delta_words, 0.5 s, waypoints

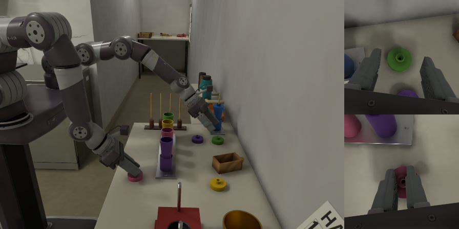R -113 486 678, 66 74 15, 22 0 -98, 17. L 183 442 939, 65 71 -27, -38 0 -92, 61. Base. Camera 519, 1 39 92, 100 -2 0

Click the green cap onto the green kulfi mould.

R right 2 up 31 away 2 tipleft 1 close 5 L right 1 down 1 B500500500
